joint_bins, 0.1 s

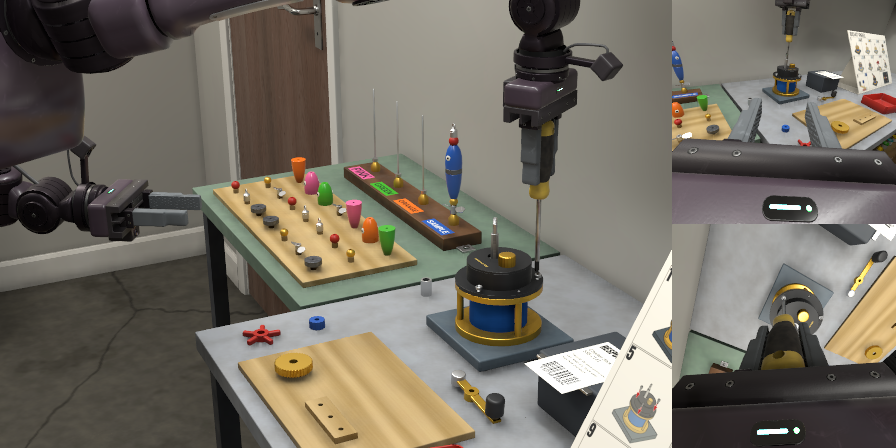R joints 114 58 -122 65 -84 16 -2, 523 -498 237, 0 1 -100, -99 -11 0, 33. L joints -28 31 -38 121 -13 11 1, 297 -77 159, 50 -87 1, -87 -50 0, 49. Torso joints 781. Base. Camera -629 -1207 693, 69 63 -36, 67 -75 -4

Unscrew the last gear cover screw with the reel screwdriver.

127 127 129 127 127 128 172 0 128 128 128 129 128 128 128 115 127 128 128 128
